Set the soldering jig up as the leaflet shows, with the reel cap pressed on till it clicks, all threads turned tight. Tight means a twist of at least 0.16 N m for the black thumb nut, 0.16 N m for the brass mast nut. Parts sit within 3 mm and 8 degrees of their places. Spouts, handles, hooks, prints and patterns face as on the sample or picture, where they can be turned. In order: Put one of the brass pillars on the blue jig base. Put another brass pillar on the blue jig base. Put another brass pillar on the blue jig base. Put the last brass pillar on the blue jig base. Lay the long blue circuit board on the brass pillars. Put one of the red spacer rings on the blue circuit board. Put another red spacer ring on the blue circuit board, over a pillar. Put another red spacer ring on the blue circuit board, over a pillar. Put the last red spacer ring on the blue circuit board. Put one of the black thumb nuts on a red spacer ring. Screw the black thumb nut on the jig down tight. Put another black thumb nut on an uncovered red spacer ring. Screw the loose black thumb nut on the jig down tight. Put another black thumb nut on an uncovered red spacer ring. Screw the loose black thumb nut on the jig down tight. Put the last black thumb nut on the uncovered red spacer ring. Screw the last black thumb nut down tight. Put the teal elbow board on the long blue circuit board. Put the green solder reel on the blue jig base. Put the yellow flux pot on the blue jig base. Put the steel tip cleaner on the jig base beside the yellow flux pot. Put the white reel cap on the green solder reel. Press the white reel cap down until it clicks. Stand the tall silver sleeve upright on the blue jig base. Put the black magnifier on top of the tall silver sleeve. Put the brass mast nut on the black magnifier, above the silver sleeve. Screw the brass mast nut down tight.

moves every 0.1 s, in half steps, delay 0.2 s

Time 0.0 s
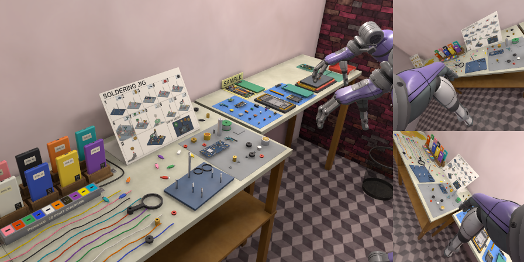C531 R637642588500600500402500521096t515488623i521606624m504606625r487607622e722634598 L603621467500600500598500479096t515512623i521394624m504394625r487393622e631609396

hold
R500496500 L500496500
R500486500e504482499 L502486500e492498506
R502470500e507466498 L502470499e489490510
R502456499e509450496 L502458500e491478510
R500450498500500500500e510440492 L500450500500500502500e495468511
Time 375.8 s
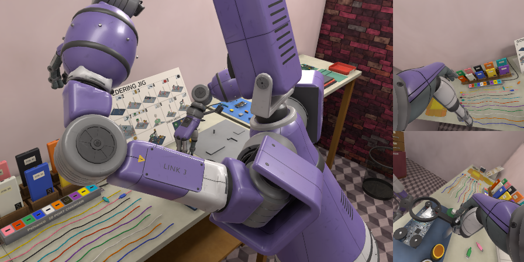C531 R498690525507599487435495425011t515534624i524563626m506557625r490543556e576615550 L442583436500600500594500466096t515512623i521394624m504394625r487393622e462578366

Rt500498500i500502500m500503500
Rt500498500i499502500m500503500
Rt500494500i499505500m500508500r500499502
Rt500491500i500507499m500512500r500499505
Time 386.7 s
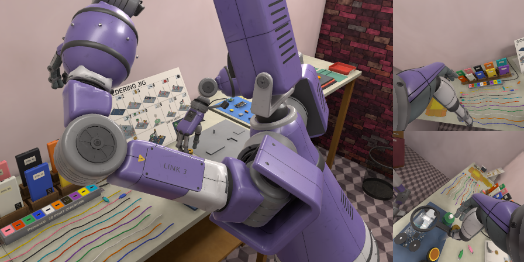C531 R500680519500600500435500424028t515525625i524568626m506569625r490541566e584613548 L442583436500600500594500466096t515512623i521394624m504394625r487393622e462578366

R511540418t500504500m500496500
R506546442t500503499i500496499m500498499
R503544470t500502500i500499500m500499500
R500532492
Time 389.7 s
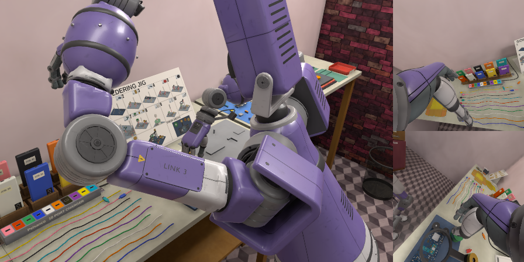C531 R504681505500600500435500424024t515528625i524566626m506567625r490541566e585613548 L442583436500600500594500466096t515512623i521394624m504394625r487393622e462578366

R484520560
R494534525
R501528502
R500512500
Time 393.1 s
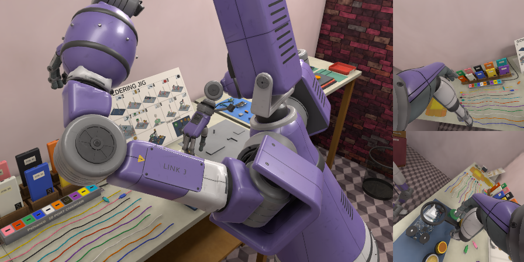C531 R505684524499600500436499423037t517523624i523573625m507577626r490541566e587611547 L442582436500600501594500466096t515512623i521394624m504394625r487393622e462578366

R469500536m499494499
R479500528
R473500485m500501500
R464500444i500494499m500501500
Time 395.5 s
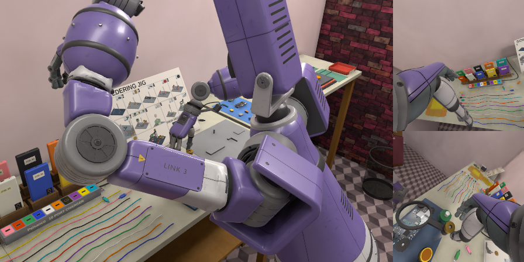C531 R492685522500600500436500423039t514519625i523572625m506573625r490541566e576617550 L442583436500600500594500466096t515512623i521394624m504394625r487393622e462578366

R502500499t503503500
R510500500
R523500499
R529500492t504503500
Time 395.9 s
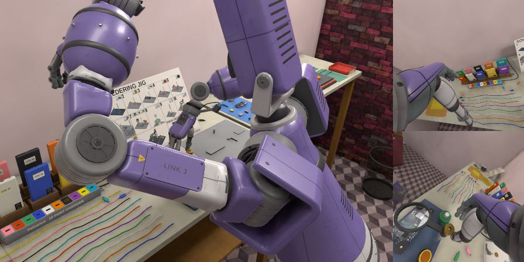C531 R493685522500600500436500423039t513519625i524573625m506573625r490541566e576617550 L442583436500600500594500466096t515512623i521394624m504394625r487393622e462578366

R527500484t506503500
R516500475t507505499
R512500476t507507499
R534500506
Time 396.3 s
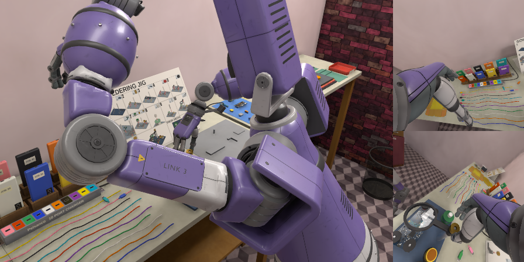C531 R497685521500600500436500423041t512517625i524573625m506573625r490541566e580615549 L442583436500600500594500466096t515512623i521394624m504394625r487393622e462578366

R554500540t501507499
R534502539t498501500
R495500521t496498500
R466500521t496497501
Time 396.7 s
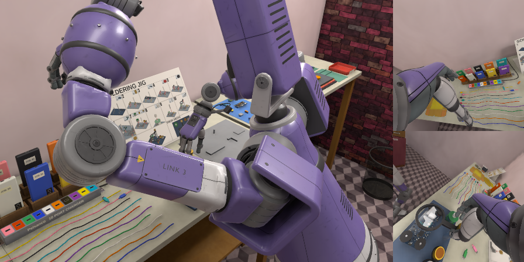C531 R505685523500600500436500424035t519524624i524573625m507574625r490541566e587611547 L442583436500600500594500466096t515512623i521394624m504394625r487393622e462578366

R460500531
R469502536m499495499
R478500530
R470500487m500499500
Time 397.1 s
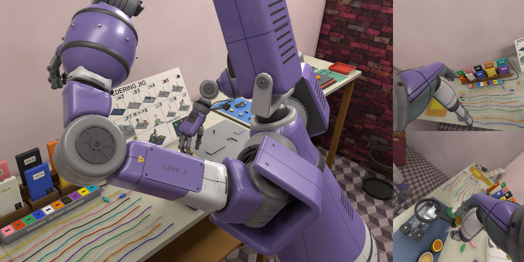C531 R500685527500600499436500423040t515521624i524575626m507575625r490541566e583614548 L442583436500600500594500466096t515512623i521394624m504394625r487393622e462578366

R462500446i499494499m500501500
R480500448
R508500475i500499500
R525500490i500501500
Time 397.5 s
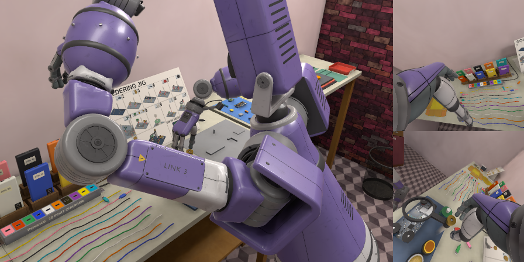C531 R494685523500600500436500423038t514520625i523573625m506573625r490541566e577617549 L442583436500600500594500466096t515512623i521394624m504394625r487393622e462578366

R527500484t504502499
R516500475t506503499
R514500475t506505499
R534502506t505508499
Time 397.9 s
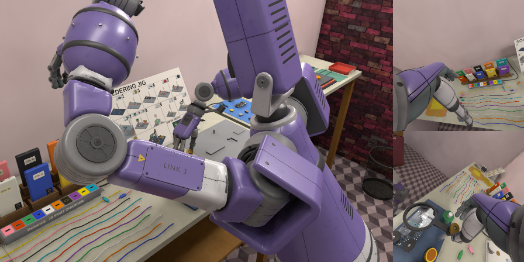C531 R497685521500600500436500423042t511516625i523573625m506573625r490541566e580615549 L442582436500600500594500466096t515512623i521394624m504394625r487393622e462578366

R554502540t502509499
R534500539t500503500
R497500522t498499500
R468500521t498498501m500496500
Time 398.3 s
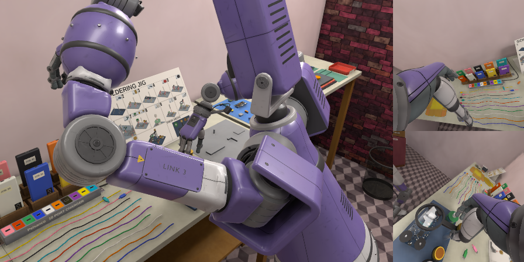C531 R504685522500600500436500423037t517522624i523573625m506574625r490541566e586612548 L442583436500600500594500466096t515512623i521394624m504394625r487393622e462578366

R460500531t498498501
R469500536m499494499
R479500528i500497500
R473500485i500494500m500499500
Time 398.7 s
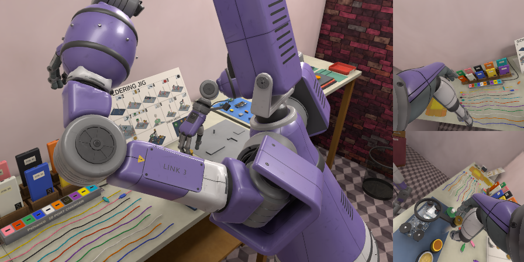C531 R500685527500600500436500423040t515521624i524576625m507575626r490541566e583614548 L442583436500600500594500466096t515512623i521394624m504394625r487393622e462578366

R464502444i500493500m500501500
R480500448i500497500
R506500477i500501500
R525500490
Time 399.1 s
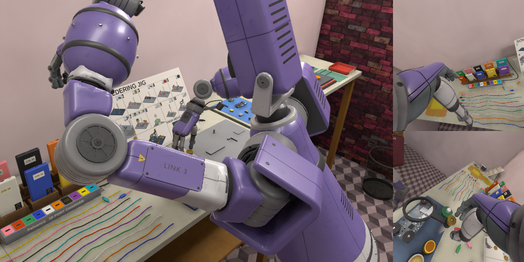C531 R495685525500600500436500423037t515520625i524572625m506572625r490541566e578617549 L442582436500600500594500466096t515512623i521394624m504394625r487393622e462578366

R527500484t504503499
R518500476t505504499
R514500477t506506499
R534500506t505508499
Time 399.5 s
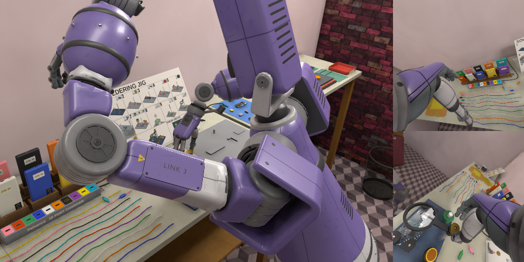C531 R498685521499600500436500423043t512515625i524573626m506573625r490541566e581615549 L442582436500600500594500466096t515512623i521394624m504394625r487393622e462578366

R554500540t502509499
R536502539t500503500
R497502522t498499501
R466502521t498497501
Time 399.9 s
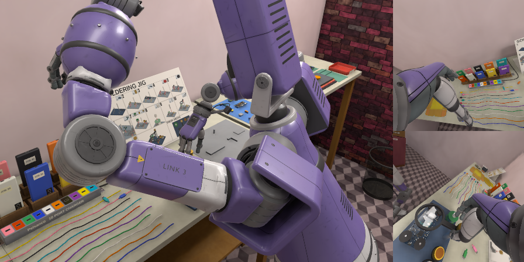C531 R505685523500600500435500424037t517523624i524573626m506575625r490541566e587611547 L442583436500600500594500466096t515512623i521394624m504394625r487393622e462578366

R460500531m499495500
R471500536t499499500m499494499
R483500529
R496500493i498494499m501500500
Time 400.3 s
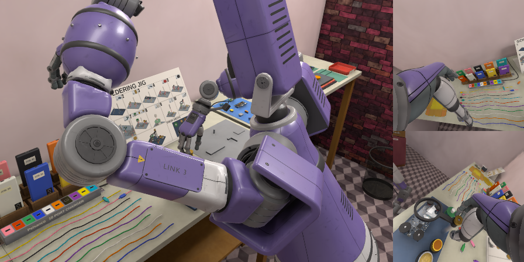C531 R500685527500600499436500423040t516521625i525576626m506575626r490541566e583614548 L442583436500600500594500466096t515512623i521394624m504394625r487393622e462578366

R504500458i499492499
R506500458i499493499m500502500
R503500480i500497500
Ri500501500
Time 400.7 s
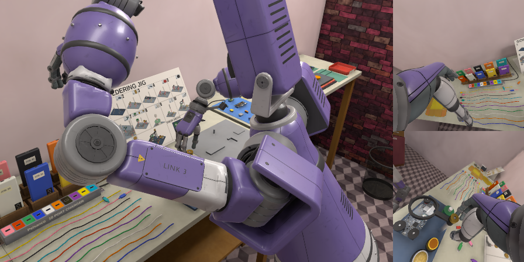C531 R499685526500600500436500424038t515520624i523574625m507572625r490541566e582615549 L442583436500600500594500466096t515512623i521394624m504394625r487393622e462578366

hold
R496500499i500502500
R475500492
R458500486
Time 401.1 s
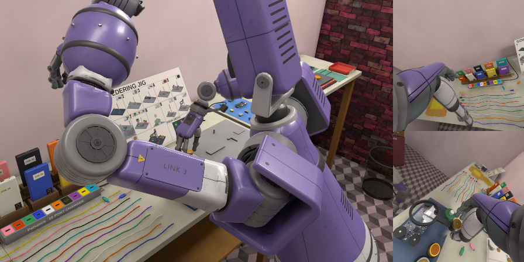C531 R499685524500600500436500424037t515520624i523572625m506574625r490541566e582615549 L442583436500600500594500466096t515512623i521394624m504394625r487393622e462578366

R476500490
R505498495
R525498492t501505499
R525500483t503505499
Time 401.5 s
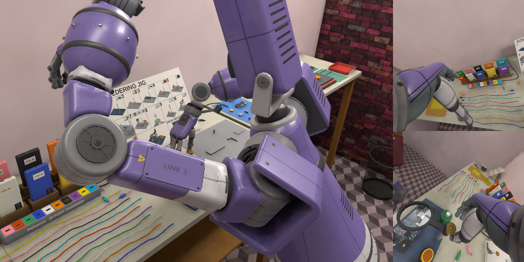C531 R494685522500600500436500423042t514516625i523573625m506574625r490541566e577618549 L442583436500600500594500466096t515512623i521394624m504394625r487393622e462578366

R516500475
R512500476t505507500
R534500506t504509500
R554500540t502510499
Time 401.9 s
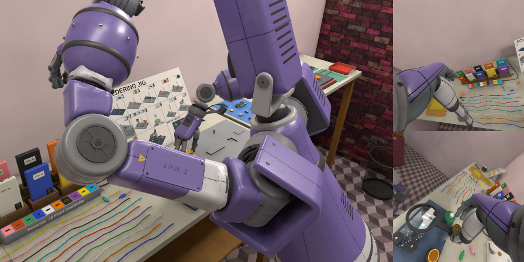C531 R498685520500600500436500423043t513515624i523573625m506574625r490541566e581616549 L442582436500600500594500466096t515512623i521394624m504394625r487393622e462578366

R535500541t500504500
R495500521t498498500
R466502521
R460502530t498497500m500494499
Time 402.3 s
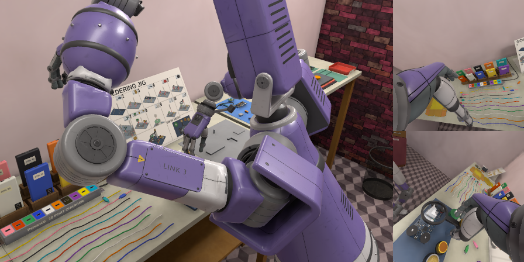C531 R505685524499600500436499423036t517524624i523573625m506577626r490541566e587611547 L442582436500600501594500466096t515512623i521394624m504394625r487393622e462578366

R469500536t499498500
R479498528
R470500487m500500501
R464502444i500494499
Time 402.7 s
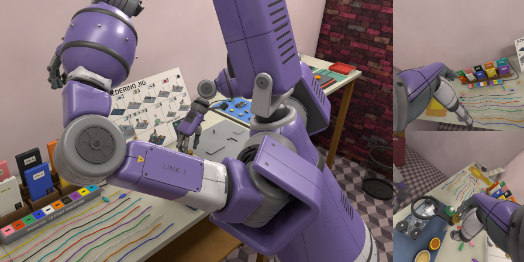C531 R498685529500600500436499423039t515521624i524578626m506572625r490541566e581615549 L442583436500600500594500466096t515512623i521394624m504394625r487393622e462578366

R478500445i500497500m500501500
R506498477i500500501
R523498489i500501500
R527500484t504503500i500501500
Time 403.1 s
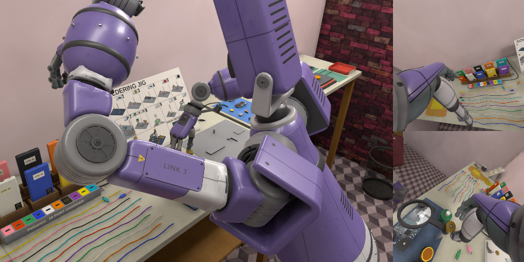C531 R494686522500600500436500423040t513518624i524572625m506573626r490541566e577618549 L442583436500600500594500466096t515512623i521394624m504394625r487393622e462578366

R516500475t505504500
R514500477t505506500
R534500506t505508500
R555500538t502509499
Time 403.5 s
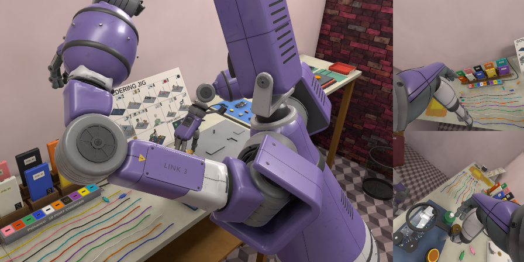C531 R498685520500600500436500424043t513515625i524573625m506573625r490541566e581616549 L442582436500600500594500466096t515512623i521394624m504394625r487393622e462578366

R536502539t500503500
R497502522t498499500
R466502521
R458500531t498498500
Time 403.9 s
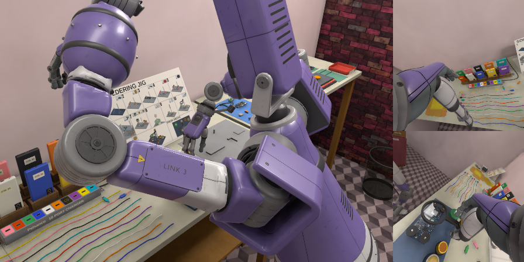C531 R505685524499600500436499423037t517523624i524573625m507576626r490541566e587611547 L442582436500600501594500466096t515512623i521394624m504394625r487393622e462578366

R471500536m499495499
R485500529
R498500493i499495499m500499500
R504500458i499493499m500501500
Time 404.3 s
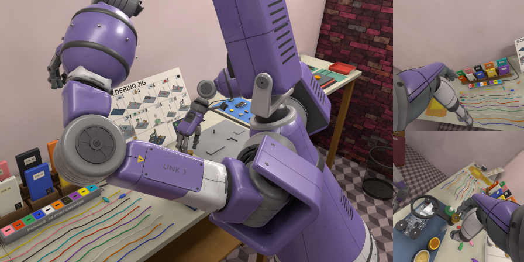C531 R499685529500600499436499423040t515521624i524578626m506573625r490541566e582615549 L442583436500600500594500466096t515512623i521394624m504394625r487393622e462578366

R506500458i500494499
R503500480i500497500
Ri500501500
Ri500502501
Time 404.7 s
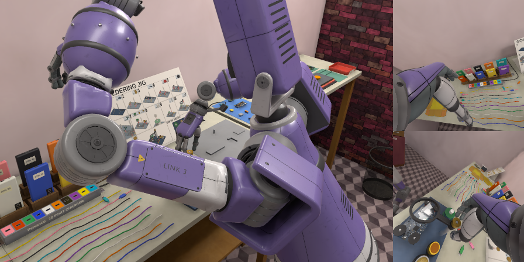C531 R499686524500600500436500423037t515521624i523572625m506573625r490541566e582615549 L442583436500600500594500466096t515512623i521394624m504394625r487393622e462578366

R496500499
R475498492
R456498485
R472498487
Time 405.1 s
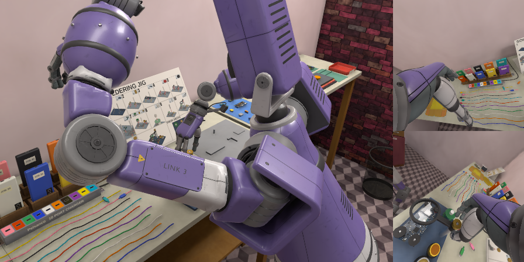C531 R499686524500600500436500423038t515520624i523573626m506573625r490541566e582615549 L442583436500600500594500466096t515512623i521394624m504394625r487393622e462578366

R505500495
R525500492t502505500
R527500484t503505500
R517500473t505506500
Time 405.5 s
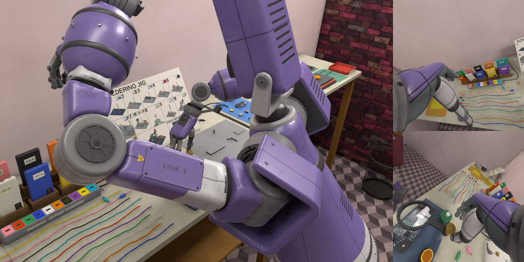C531 R495685522500600500436500424041t512517625i523573626m506574625r490541566e579617549 L442583436500600500594500466096t515512623i521394624m504394625r487393622e462578366

R512500476t506508499
R534500506t505510499
R556500540t502510499
R537500544t499503500
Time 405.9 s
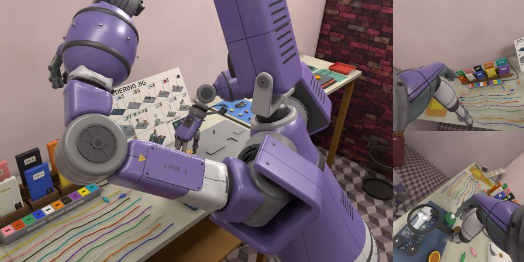C531 R499685518500600500436500423041t517517625i523573626m506574625r490541566e583615548 L442583436500600500594500466096t515512623i521394624m504394625r487393622e462578366

R496500524t498498500
R468502521m500495500
R460502530t498497500m499494499
R471500536m499493499
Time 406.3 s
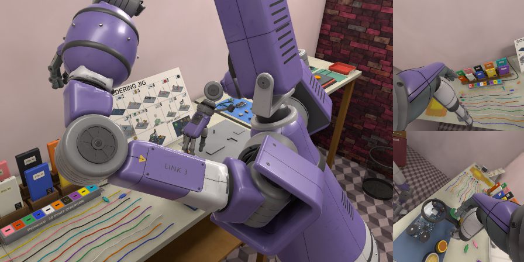C531 R504685524499600500436499423037t517524624i523573626m507578626r490541566e586612548 L443582436500600501594500466096t515512623i521394624m504394625r487393622e462578366

R479500528
R471500485i499494499m501500500
R460500443i499492498m500501500
R476500445i500496499
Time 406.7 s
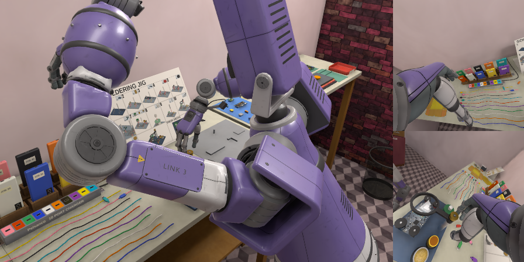C531 R498685530500600500436499423040t515521624i524579626m506572625r490541566e581615549 L442583436500600500594500466096t515512623i521394624m504394625r487393622e462578366

R506500477i501500500m500501500
R525500490i500502501
R528500484t505502500
R519500474t506503500
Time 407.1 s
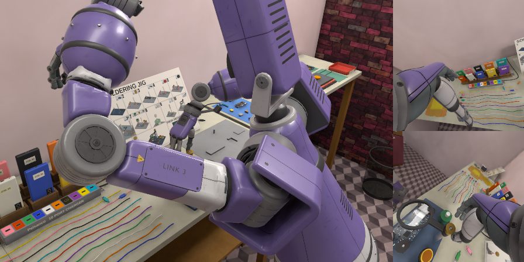C531 R494685522500600500436500423039t511519624i524572625m506573625r490541566e578618549 L442583436500600500594500466096t515512623i521394624m504394625r487393622e462578366

R508500475t507506500
R503500505t506508500
R504500534t503510500
R504500536t500509499
